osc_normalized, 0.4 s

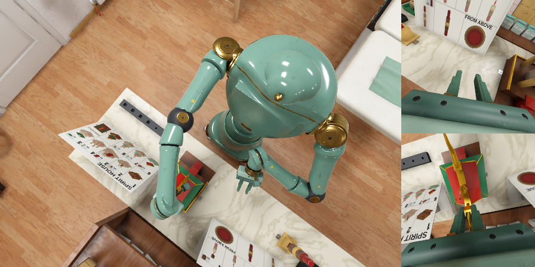R 608 -73 1147, 1 -1 -100, -1 100 -1, 15. L 395 165 1004, 69 25 -68, 34 -94 0, 30. Base. Camera 449 -44 2166, -12 -10 -99, -61 79 0

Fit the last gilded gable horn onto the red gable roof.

[0.006, -0.001, -0.037, 0.019, 0.007, -0.013, 1.00, 0.000, 0.000, 0.000, 0.000, 0.000, 0.000, 0.46, 0.000, 0.000, 0.000]
